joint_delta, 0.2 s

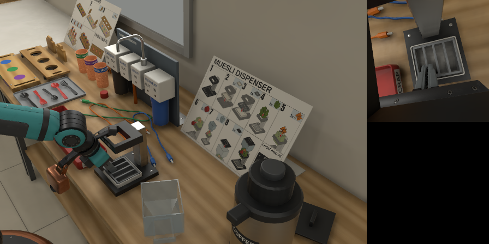R joints 12 -21 135 13 41 152, 502 -58 29, 44 6 -89, 13 -99 0, 4. Base. Camera 245 -946 835, 42 71 -57, 86 -51 0

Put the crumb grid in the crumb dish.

R500500500502501500496 B500500500
